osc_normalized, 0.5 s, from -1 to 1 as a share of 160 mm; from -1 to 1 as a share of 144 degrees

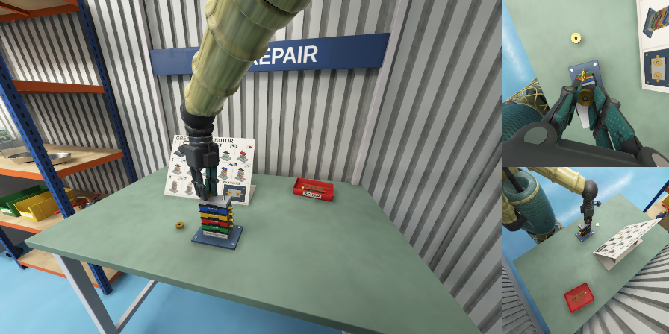R 600 124 172, -1 1 -100, 70 -71 -1, 23. Base. Camera 143 -3 434, 93 -2 -38, -3 -100 0

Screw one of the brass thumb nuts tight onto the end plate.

[0.000, 0.000, 0.000, -0.002, 0.000, -0.002, 0.36, 0.000, 0.000, 0.000]
